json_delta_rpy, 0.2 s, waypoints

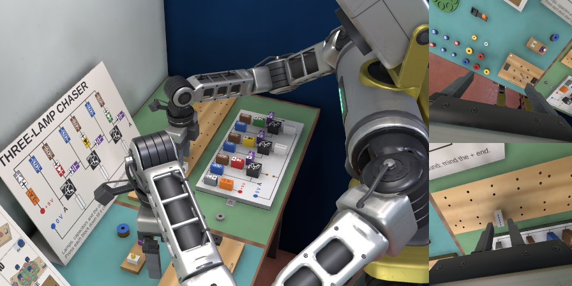R 451 -235 822, -1 0 -100, -25 -97 0, 30. L 408 206 1006, 0 0 -100, 0 -100 0, 110. Base. Camera 256 757 1704, 8 -77 -64, -99 -12 1

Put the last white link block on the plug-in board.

{"right": {"position": {"x": 4.1, "y": -0.6, "z": -0.5}, "rotation": {"roll": -0.1, "pitch": -0.4, "yaw": 0.0}}, "left": {"position": {"x": -0.2, "y": -0.1, "z": 0.1}}}
